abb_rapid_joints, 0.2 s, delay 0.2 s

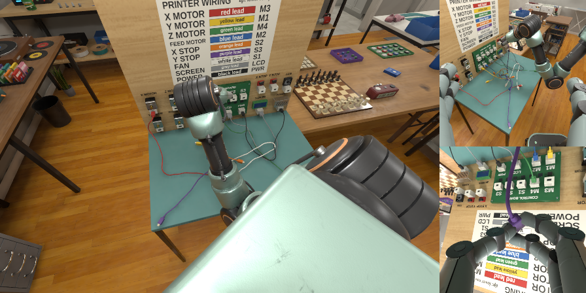R joints 17 -3 136 -47 -106 -80, 474 -386 373, 47 -67 -58, 74 65 -16, 0, tips 0 -5 142, 12 16 148, -12 2 141. L joints -15 146 117 45 66 147, 430 129 554, 0 -96 -29, -100 0 0, 126, tips 0 75 145, 12 -74 147, -12 -74 147. Torso joints 791. Base. Camera 108 -51 747, 45 -43 -78, -68 -73 0
T_ROB_R: MoveAbsJ [17.0,-3.4,135.9,-47.2,-106.1,-79.7], vmax, fine, tool0;
T_ROB_R: g_MoveTo 0.0;
T_ROB_R: Set_thumb [0.0,-4.6,142.3];
T_ROB_R: Set_index [11.5,16.3,148.2];
T_ROB_R: Set_middle [-11.5,1.6,141.1];
T_ROB_L: MoveAbsJ [-14.8,146.3,116.7,44.6,65.9,147.4], vmax, fine, tool0;
T_ROB_L: g_MoveTo 126.1;
T_ROB_L: Set_thumb [0.0,75.1,145.5];
T_ROB_L: Set_index [11.5,-74.1,146.5];
T_ROB_L: Set_middle [-11.5,-74.1,146.5];
Set_torso [791.4];
Set_base [0.0,0.0,0.0];

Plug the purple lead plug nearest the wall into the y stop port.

T_ROB_R: MoveAbsJ [25.3,-2.7,133.5,-61.9,-104.2,-77.8], vmax, fine, tool0;
T_ROB_R: Set_thumb [0.0,16.1,129.6];
T_ROB_R: Set_index [11.5,-15.1,132.5];
T_ROB_R: Set_middle [-11.5,-2.2,139.6];
T_ROB_L: MoveAbsJ [-14.7,146.3,116.8,44.5,65.8,147.5], vmax, fine, tool0;
Set_base [0.1,0.1,0.0];
